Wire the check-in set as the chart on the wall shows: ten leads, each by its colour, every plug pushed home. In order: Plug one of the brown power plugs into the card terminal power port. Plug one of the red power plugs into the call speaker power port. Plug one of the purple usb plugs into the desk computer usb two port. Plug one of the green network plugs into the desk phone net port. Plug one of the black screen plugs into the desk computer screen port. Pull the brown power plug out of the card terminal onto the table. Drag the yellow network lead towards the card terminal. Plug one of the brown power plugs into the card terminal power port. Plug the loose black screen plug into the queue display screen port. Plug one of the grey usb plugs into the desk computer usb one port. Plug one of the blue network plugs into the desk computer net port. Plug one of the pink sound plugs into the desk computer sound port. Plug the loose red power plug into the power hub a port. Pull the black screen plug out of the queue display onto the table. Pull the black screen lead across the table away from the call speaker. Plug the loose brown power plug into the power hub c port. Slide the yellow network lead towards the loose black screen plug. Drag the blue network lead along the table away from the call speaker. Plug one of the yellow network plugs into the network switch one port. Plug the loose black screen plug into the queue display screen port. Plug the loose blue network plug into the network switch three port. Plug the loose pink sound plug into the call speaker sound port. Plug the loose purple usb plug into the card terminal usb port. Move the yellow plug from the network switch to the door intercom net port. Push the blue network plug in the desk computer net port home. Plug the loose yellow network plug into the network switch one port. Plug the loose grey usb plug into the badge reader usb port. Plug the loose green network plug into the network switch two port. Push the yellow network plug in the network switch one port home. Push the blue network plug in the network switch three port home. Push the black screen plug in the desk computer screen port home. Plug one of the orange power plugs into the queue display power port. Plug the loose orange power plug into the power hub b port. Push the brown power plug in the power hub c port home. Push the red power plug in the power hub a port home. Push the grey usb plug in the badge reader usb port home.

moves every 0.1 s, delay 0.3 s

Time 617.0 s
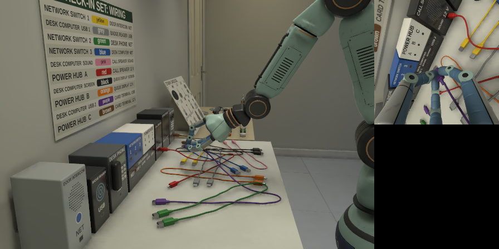C513 R502569492421554530551584481007t500496644i513504645m485505645e593467445

R491515545501501500500t500504498i482495490m517495491
R487511536
R485506526
R485503517
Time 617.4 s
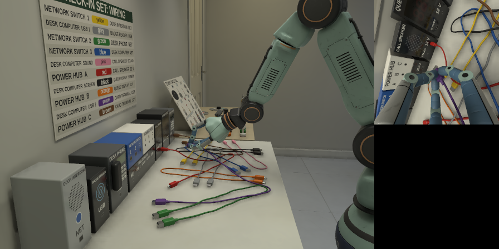C513 R502577516423554534549584477007t500496644i513504645m485505645e583474458

R488502497500498500500i481495490
R490503478500495500500
R487505465501492501500t500503498
R481508461500490501500
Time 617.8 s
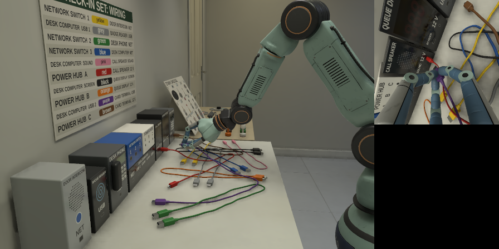C513 R496580525423554535549584478007t500495644i513504645m485505645e579477463

R477511467500489500500
R475511474500489500500t500503499
R476508484500491500500
R481504493500494500500
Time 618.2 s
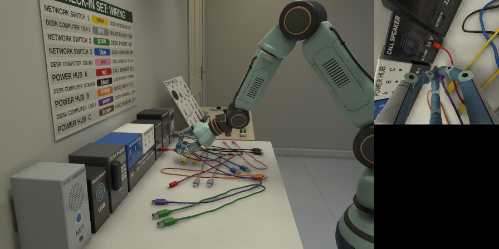C513 R489582511419553525551585484007t500495644i513504645m485505645e575479460

R489502498
R496501500
Ri481495489
hold
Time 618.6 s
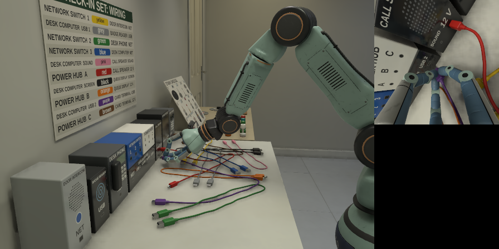C513 R479585504417553516553584490007t500495645i513504645m485505645e571482462

Ri480496489m518495490
hold
hold
R501500501i481496490m517496491
hold
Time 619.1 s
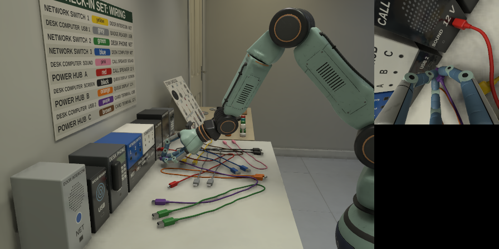C513 R479585504417553516552585490007t500495645i513505645m485505645e571482462

Ri480496489m518496491
hold
hold
R498498501499496501500i481496490m517496491
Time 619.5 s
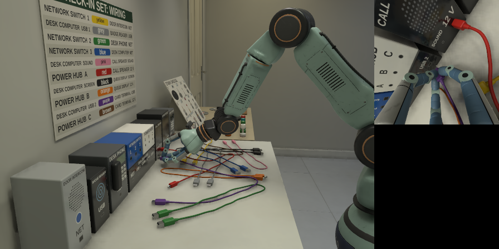C513 R479585505417553516552585490007t500495644i513505645m485505645e571482462

R497497502498492502500
R496497503498491502500i480496489
R495498502498492502500m518496490
R495499501498494502500
R495500501499496502500
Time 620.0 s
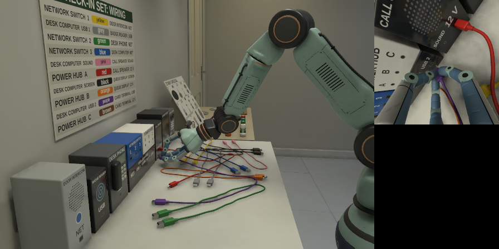C513 R478584505415552507551586493007t500495644i513505645m485506645e571483465

R495501501m518496491
R496502499
R497503498
R497502499
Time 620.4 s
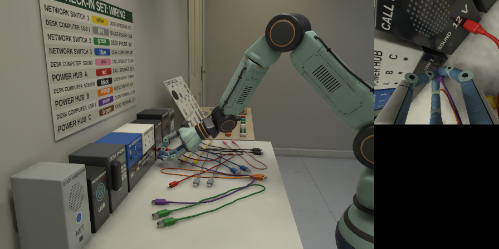C513 R476584505413550501550587495007t500495644i513505645m486506644e570485467

R497501500
R497501500i480497489
R497500500
R497500500
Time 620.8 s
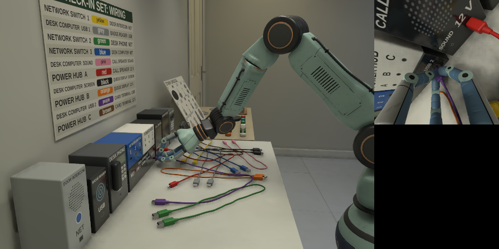C513 R474585505413550501550587495007t500495644i513505645m486506644e569486467

hold
Rt500502499m518495490
hold
hold
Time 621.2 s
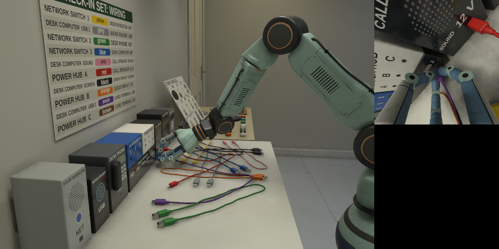C513 R474585505413550501550587495007t500496644i513505645m485506644e568486467

R497500501
R495500501
R494501501i480495488
R494501500
Ri480495489
Rt500501500
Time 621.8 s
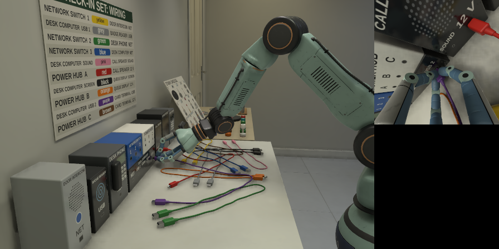C513 R474585505413550501550587495007t500496644i513506645m485506644e568487467

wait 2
R494501500t500506497i473490482m526491484
R492501501t500508496i471489479m528490481
R491501501i470488479
R491501500i471489480
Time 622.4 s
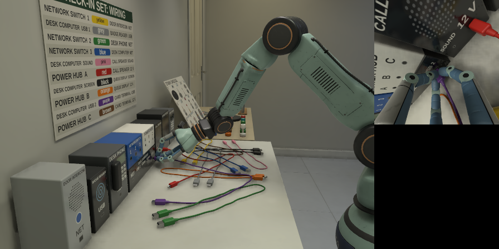C513 R473585505413550501550586495007t500497644i513506645m485506644e568487467

R490501500t500506497m527490483
Rt500512491i476487484m522489487
R492502500
R493501500
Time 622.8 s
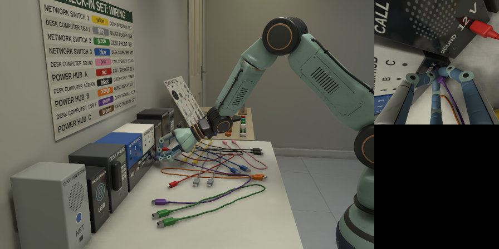C513 R472585506414550501550586495005t500498643i513506645m486506643e568487468

R498502499
R501502498t500509494i475488484m523490486
hold
hold
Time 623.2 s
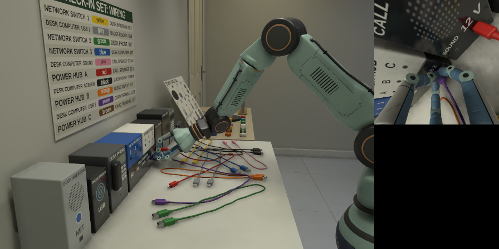C513 R471585506413550501550586495004t500500641i513505645m486505643e567487468

R500500500m523492486
hold
hold
hold
Rt500509494i478491486m520492488
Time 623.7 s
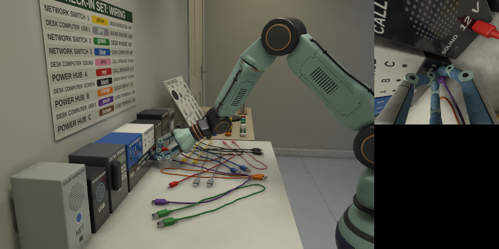C513 R472585506413550501550587495004t500499642i513505645m486504644e568487468

Rt500504498i490496495m509497496
R500501499t500499500i501500500m499500500
Rt500497500i502501500m498501500
Rt500496500i503502500m496502500
Rt500483502i508507501m491507501
Rt500478503i509509501m492508502
Rt500485503i504505501m497505502
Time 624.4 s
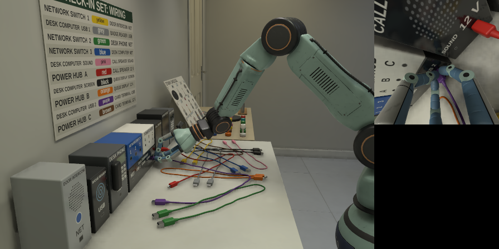C513 R472585505413550501550587495009t500496642i515505645m484505644e567487468

Rt500488504i500501501m502501501
R499499500t500489505
Rt500487505m502500500
R500498500t500487505
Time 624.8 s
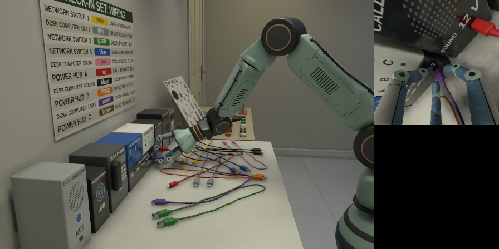C513 R472585505413550501550587495030t500483643i523513646m477512646e568487468

R502498499t500486506
R505497499t500486505
R508495498t500487504
R511490498
